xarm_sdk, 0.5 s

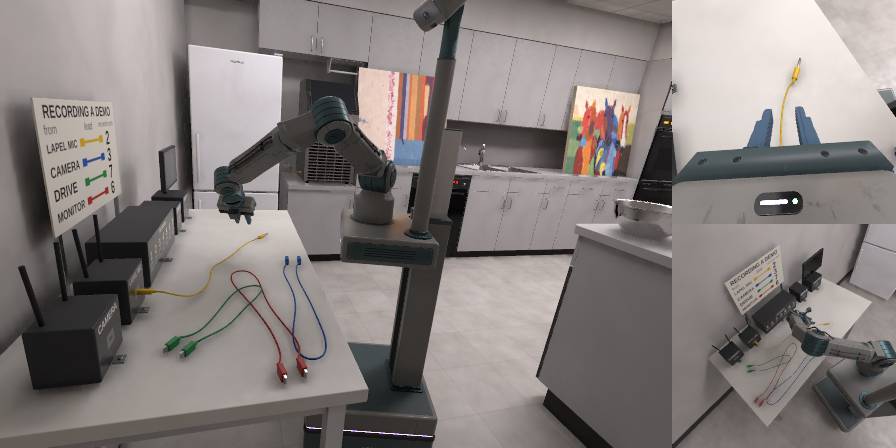R 513 72 110, -3 -69 -73, -100 5 0, 30. Base. Camera 212 1207 470, -2 -96 -29, -100 -1 8
arm.set_servo_cartesian([512.9, 71.9, 110.1, 179.9, -43.5, -92.6])
arm.set_gripper_position(229)
base.move(0.0, 0.0, 0.0)

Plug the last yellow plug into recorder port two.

arm.set_servo_cartesian([491.2, -12.0, 82.1, 179.5, -43.7, -111.9])
base.move(-0.1, 0.0, 0.0)
